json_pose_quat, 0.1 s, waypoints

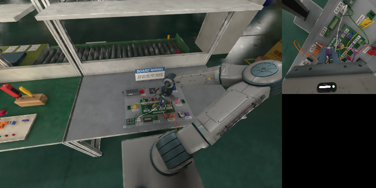R 383 -76 137, -9 10 -99, 78 63 0, 16. Base. Camera -2 138 801, 60 -10 -79, -16 -99 0
{"arm": {"position": [0.383, -0.076, 0.137], "rotation": [0.062, -0.432, -0.899, -0.027], "gripper": 0.016}, "base": [0.000, 0.000, 0.000]}

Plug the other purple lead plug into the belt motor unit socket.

{"arm": {"position": [0.361, -0.166, 0.139], "rotation": [-0.025, -0.321, -0.947, 0.014], "gripper": 0.000}}
